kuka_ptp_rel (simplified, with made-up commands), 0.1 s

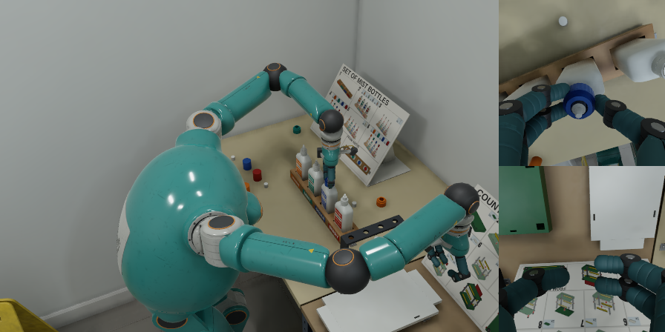R joints 109 71 -73 69 99 -100 -79, 585 -359 1033, 1 -1 -100, -21 98 -1, 22, tips 0 -20 129, 12 19 131, -12 19 130. L joints 106 63 -76 114 -83 86 -29, 444 139 934, 0 0 -100, -22 -98 0, 22, tips 0 19 144, 12 -20 146, -12 -20 146. Torso joints 431. Base. Camera 52 -1117 2078, 8 77 -63, 98 -17 -8

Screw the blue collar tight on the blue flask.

R: GRIP(22.4)
L: PTP_REL {A1 0.01, A2 0.07, A3 -0.11, A4 0.20, A5 -0.05, A6 -0.11, A7 -11.62}
L: GRIP(7.3)
